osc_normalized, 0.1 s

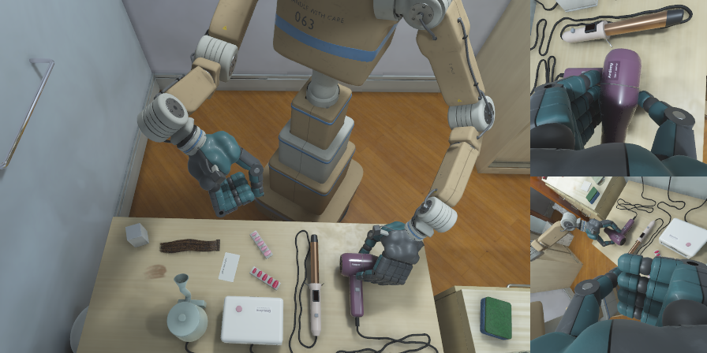R 615 114 1214, -17 64 -75, 83 -32 -46, 0, tips 0 0 181, 43 9 145, 14 9 145, -14 9 145, -43 9 145. L 502 441 858, 51 -28 -81, -76 -59 -27, 63, tips 0 46 179, 43 -42 184, 14 -42 184, -14 -42 184, -43 -42 184. Camera 906 357 1949, -40 -29 -87, -54 84 -3

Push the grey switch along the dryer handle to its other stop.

[0.000, 0.000, 0.000, 0.000, 0.000, 0.000, 1.00, 0.000, 0.000, 0.000, 0.000, 0.000, 0.000, 0.000, 0.000, 0.000, 0.000, 0.000, 0.000, 0.000, 0.000, 0.000, -0.004, -0.003, -0.027, -0.002, 0.004, -0.003, 0.39, 0.000, 0.000, 0.000, 0.000, 0.000, 0.000, 0.000, 0.000, 0.000, 0.000, 0.000, 0.000, 0.000, 0.000, 0.000]
